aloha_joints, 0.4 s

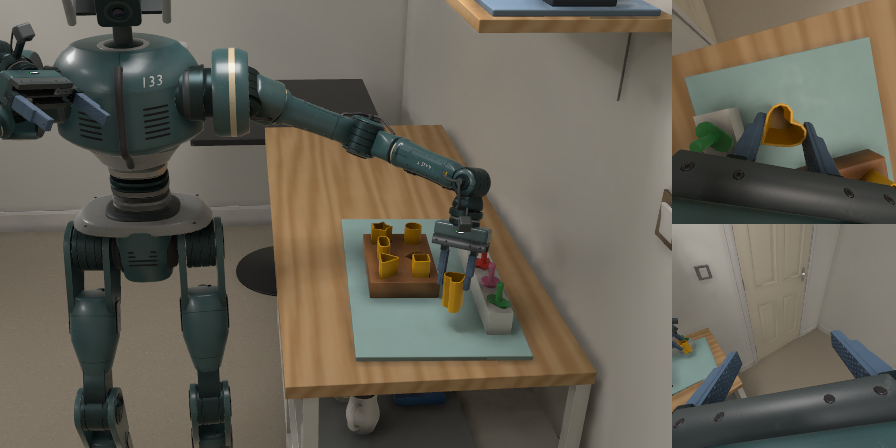R joints 68 25 -28 126 -119 83 12, 446 -26 1347, 61 72 -32, 79 -57 23, 110. L joints -35 59 45 74 -98 81 -68, 270 660 919, 30 -16 -94, -49 -87 -1, 44. Torso joints 485. Base. Camera 1718 244 1797, -89 10 -45, 10 99 2
[-0.603, 1.025, 0.791, 1.290, -1.710, 1.409, -1.180, 0.40, 1.181, 0.431, -0.480, 2.193, -2.078, 1.448, 0.201, 1.00, 0.485, 0.000, 0.000, 0.000]

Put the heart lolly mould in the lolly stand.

[-0.721, 0.911, 0.966, 1.484, -1.814, 1.401, -0.820, 0.36, 1.181, 0.431, -0.480, 2.193, -2.078, 1.449, 0.202, 1.00, 0.485, 0.000, 0.000, 0.000]
